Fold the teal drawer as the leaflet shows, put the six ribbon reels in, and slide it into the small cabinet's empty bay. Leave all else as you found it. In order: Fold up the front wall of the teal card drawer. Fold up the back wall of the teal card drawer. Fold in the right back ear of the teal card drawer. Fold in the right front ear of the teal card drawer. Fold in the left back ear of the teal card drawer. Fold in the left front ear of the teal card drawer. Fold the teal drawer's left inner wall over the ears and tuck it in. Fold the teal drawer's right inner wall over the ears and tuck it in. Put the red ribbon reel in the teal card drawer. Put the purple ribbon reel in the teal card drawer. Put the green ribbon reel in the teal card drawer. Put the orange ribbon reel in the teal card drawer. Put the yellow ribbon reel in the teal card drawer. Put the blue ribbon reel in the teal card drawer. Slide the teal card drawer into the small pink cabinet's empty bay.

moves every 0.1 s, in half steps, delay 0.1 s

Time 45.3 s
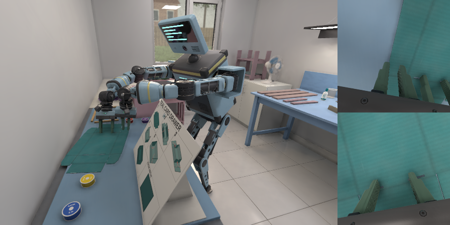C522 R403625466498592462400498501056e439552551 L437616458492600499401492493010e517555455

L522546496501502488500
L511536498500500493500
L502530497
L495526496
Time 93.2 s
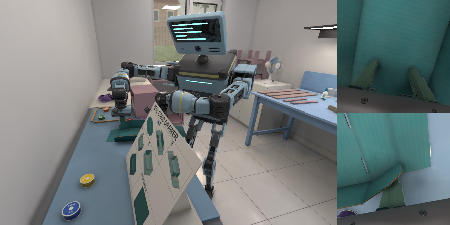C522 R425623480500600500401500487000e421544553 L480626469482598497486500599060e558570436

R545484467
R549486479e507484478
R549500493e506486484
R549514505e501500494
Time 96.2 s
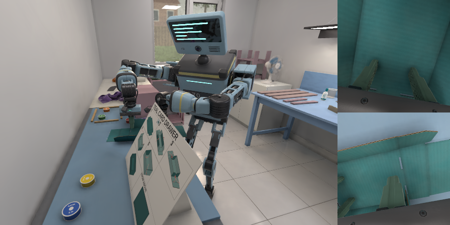C522 R443609453500600500401500487000e430538527 L480626469482598497486500599060e558570436

R459490419
R460498421
R459506426
R466532443
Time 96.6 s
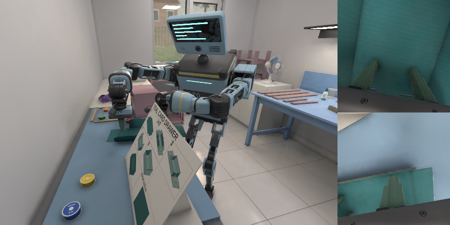C522 R435608438500600501401501487000e437541516 L480626469482598497486500599060e558570436

R475560464
R484572484
R490568500
R489546522
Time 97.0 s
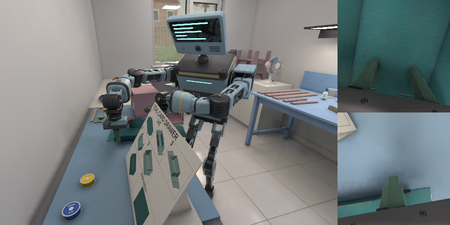C522 R431620432500600501401500487000e443550506 L480626469482598497486500599060e558570436

R483518543
R487502555
R499498562e457474561
R510492561e463470559
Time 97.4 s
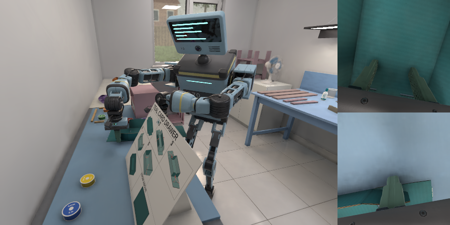C522 R429623442500600500401500487000e436550514 L480626469482598497486500599060e558570436

R521486556e469474558
R532484546e479476544
R541486535
R547496519
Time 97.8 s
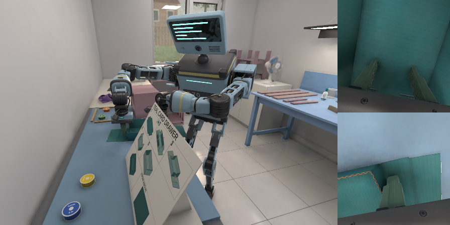C522 R436619454500600500401500487000e429543528 L480626469482598497486500599060e558569436

R550512509
R547518494
R542520483
R537518480
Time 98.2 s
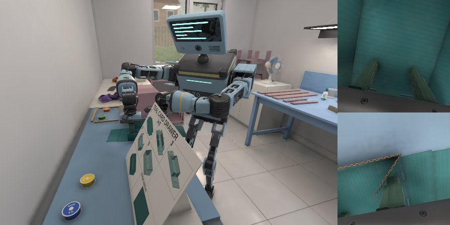C522 R446622454500600500401500487000e430543527 L480626469482598497486500599060e558569436

R527516479
R516510484
R510504493
R503494508
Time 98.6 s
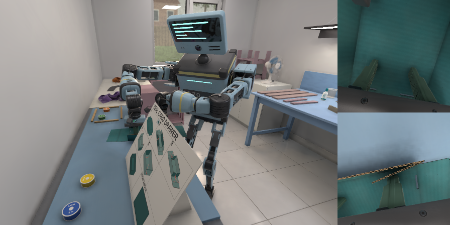C522 R451624451500600500401500487000e432545522 L480626469482598497486500599060e558569436

R495484525
R486470543
R482456558
R473440550e480466560
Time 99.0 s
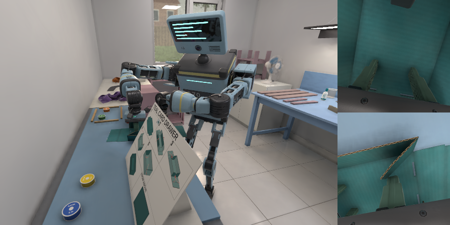C522 R450618460500600500401500487000e428541531 L480626469482598497486500599060e558569436

R463428528e491462543
R441444506
R418474491
R406500487
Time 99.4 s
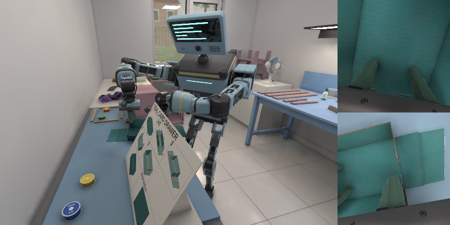C522 R440606464500600500401500487000e426536538 L480626469482598497486500599060e558570436

R403512486
R406528490
R411538493500500500500
R418542498
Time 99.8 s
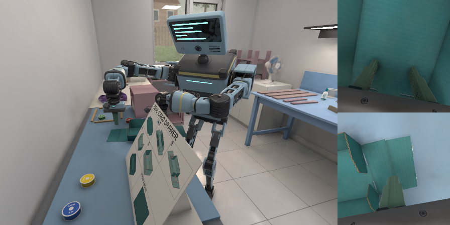C522 R419610462501600500401501487000e426540537 L480626469482598497486500599060e558570436

R424542499
R443534498
R463522499
R480510499
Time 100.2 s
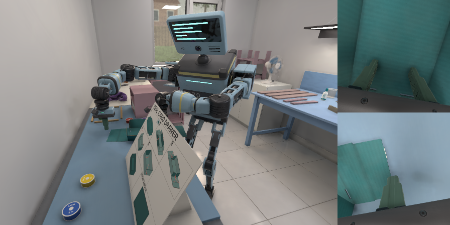C522 R405617462501600501401501487000e426546534 L480626469482598497486500599060e558570436

hold
hold
hold
hold
R496516498 L502532499
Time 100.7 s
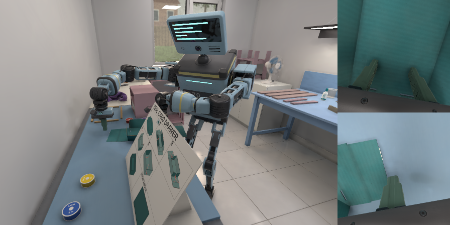C522 R404618462500600500401500487000e426547534 L480626469482598497486500599060e558570436

R496530498
R497536499 L501534497
R499532498e502504496
R499528498e502504492
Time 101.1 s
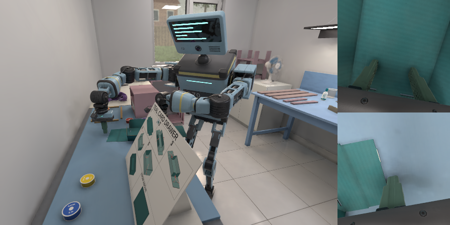C522 R403624462500600500401500487000e426550533 L480626469482598497486500599060e558570436

R501524497
R507516500
R516506501
R516506501
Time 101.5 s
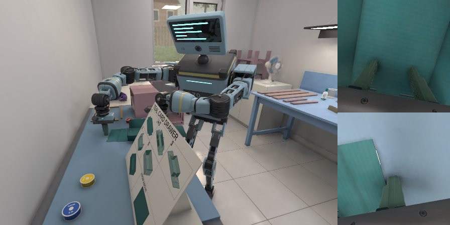C522 R404626462499600500401499487000e426550533 L480626469482598497486500599060e558570436

hold
hold
R504504499
R507502500
R509496499
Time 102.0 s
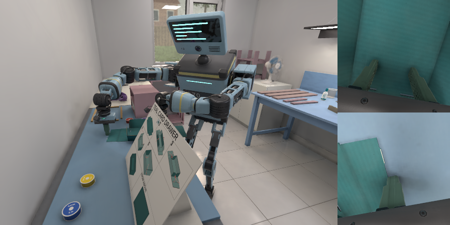C522 R406626462499600500401499487000e426550534 L480626469482598497486500599060e558570436

R509488499
R512482499
R517478500
R523474501
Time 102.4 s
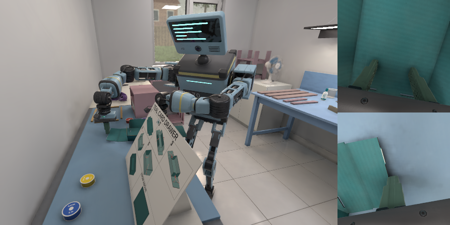C522 R406623463499600500401499487000e426548534 L480626469482598497486500599060e558570436

R531474503
R541480503
R544488504
R531502503
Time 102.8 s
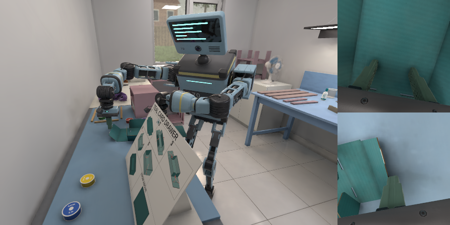C522 R413615463499600500401499487000e425543537 L480626469482598497486500599060e558570436

hold
hold
hold
R513506501
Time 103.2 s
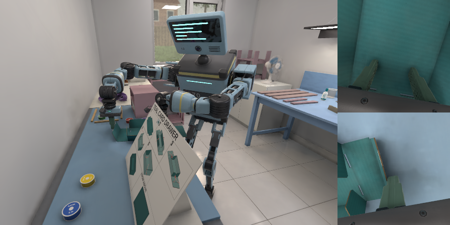C522 R415616463500600500401500487000e425544538 L480626469482598497486500599060e558570436

R527510504
R531512503
R526514502
R512520499
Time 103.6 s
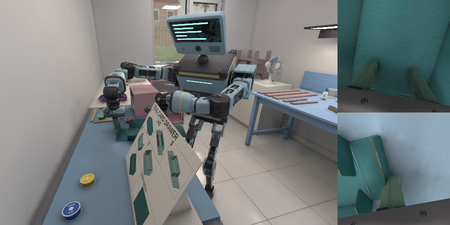C522 R420617464500600500401500487000e425544539 L480626469482598497486500599060e558570436

R499526498
R491528497
R488524496
R496504498
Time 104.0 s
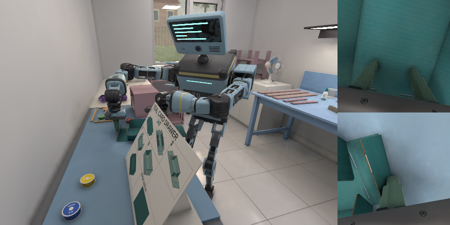C522 R420622464500600500401500487000e425545538 L480626469482598497486500599060e558570436

R504484499
R512470499508500502500
R517466500516500499500
R524468500520498486500
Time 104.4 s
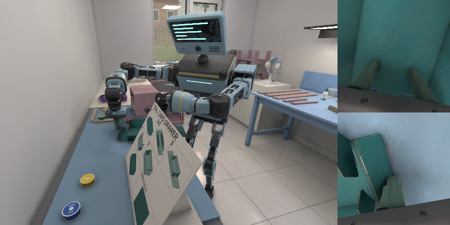C522 R422617465499600504401500487000e425544538 L480626469482598497486500599060e558570436

R524476500518498480500
R501498497502500496500e503494493
R477518494487502513500e495494518
R467522494480502514500e489502530
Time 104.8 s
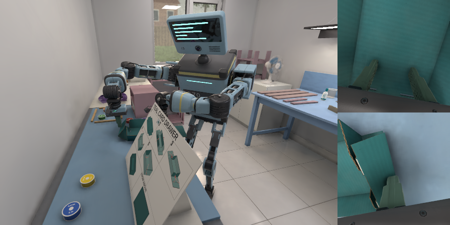C522 R423614465502600509401503487000e426542535 L480626469482598497486500599060e558570436

R465520495482500505500e488508528 L501532497502500499462
R468516495490500500500 L502518499
R475516495 L502502499502500499461
R485512496 L503480501502500496500
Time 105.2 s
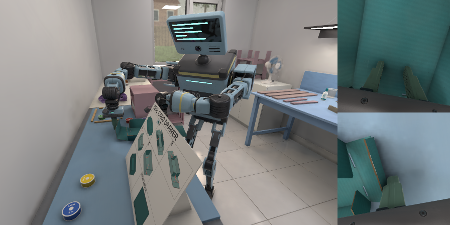C522 R418618464500600500401500487000e425543538 L480625469483598497486501599031e558570436

L504454502503500493531e494470499
L507430503502502489500e487452502
L517422503501502484540
L537436504503500483540
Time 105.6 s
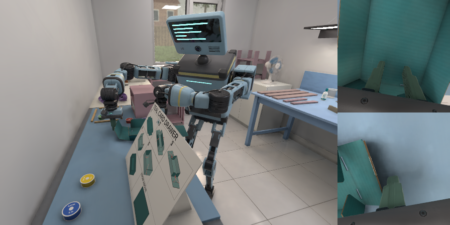C522 R416619464500600500401500487000e425544538 L482614469489599498487500599042e556564436

L553456507501500484540
L552476505502500489536
L538492506503500493500
L519500504
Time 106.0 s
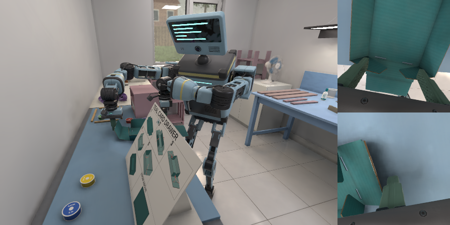C522 R416618464500600500401500487000e425544538 L492605470499600500487500599100e558558433

hold
L500500500
hold
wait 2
R503500501 L501500502
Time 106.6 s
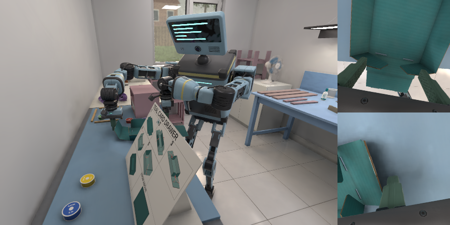C522 R416619464500600500401500487000e425544538 L493605470500600500487500599100e560558432

L502500503
R503500501
hold
R500500500
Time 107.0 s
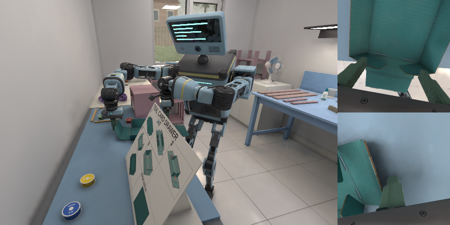C522 R417619464500600500401500487000e425544538 L494605471500600500487500599100e560558432

hold
L506502501
L521504505
L523508506
L514514503
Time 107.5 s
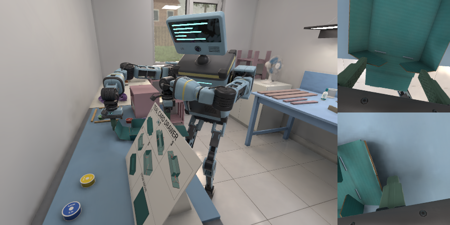C522 R417618464500600500401500487000e425544538 L497606472499600500487500599100e562559431

L503516501499500498497
L500518500
L498518501500500500488
L497516499
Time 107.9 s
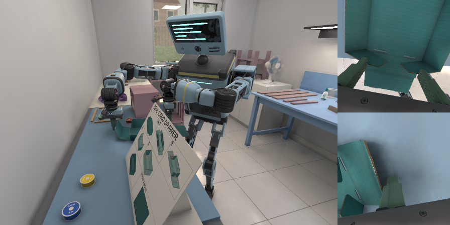C522 R417618464500600500401500487000e425544538 L497609472500600500487500599085e562561431

L494514499500500500486
L490518500
L487518499502500499488
L487524499
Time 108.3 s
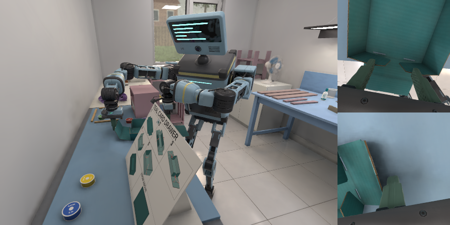C522 R417618464500600500401500487000e425544538 L495611472500600500487500599059e560562432

L487524499501500502495
L490530500500500500500
L494528499
L499526498
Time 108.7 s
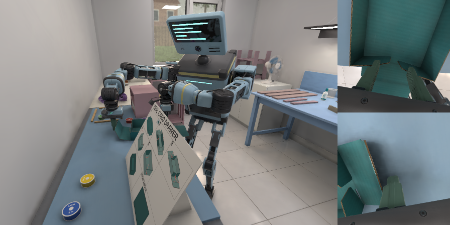C522 R417618464500600500401500487000e425544538 L493612472499600500487500599052e559563433

hold
hold
R518508505 L505528497501500497492
R533516509 L505530494
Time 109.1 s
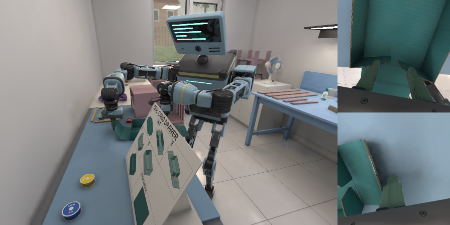C522 R417619464500600500401500487000e425544538 L492612472499600500487500599052e559563433

R530508508
R522494504
R521480502508500502500
R521468502516500499500
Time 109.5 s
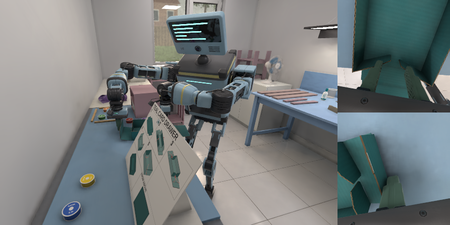C522 R424619466500600501401500487000e424544540 L493613471499600499487501599044e559563433

R526468499519498489500
R529474500521498478510
R528480502523498470500
R526484502523496470527
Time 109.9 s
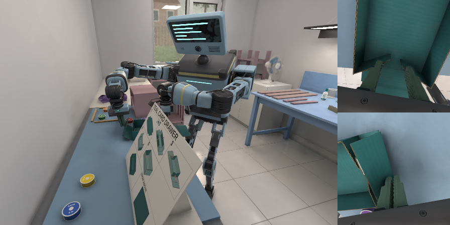C522 R430612466511598516402513487010e427542534 L493614471500600499487501599044e559563433

R522492500522494473500
R517500500525494476519
R516504501527492479500
R517506500526490485490
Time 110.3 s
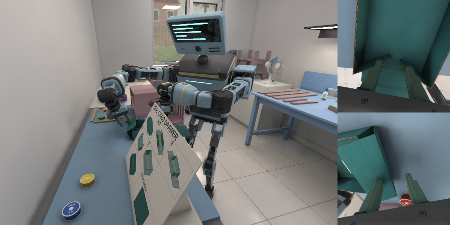C522 R434611467529589534407535488043e431546524 L493614471500600499487501599044e559563433

R522504500527490494500
R524500500524492500500
R516500499514494503500
hold
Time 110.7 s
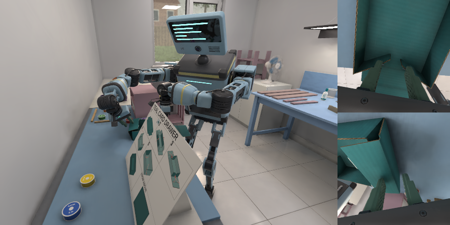C522 R439611467530580552410542488033e438550513 L493614471500600499487501599044e559563433

hold
hold
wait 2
R510506500
R518508502501500504493
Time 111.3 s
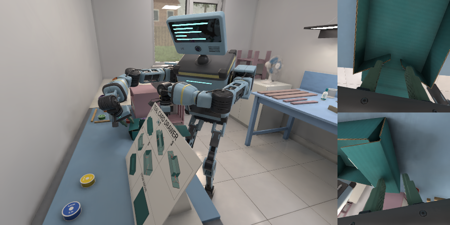C522 R439611467529580553410541488033e438550512 L493614471500600499487501599044e559563433

R523510501506498515500e505486494
R520510501511496526500e516480481
R513514505513494533503
R505518511514494534500
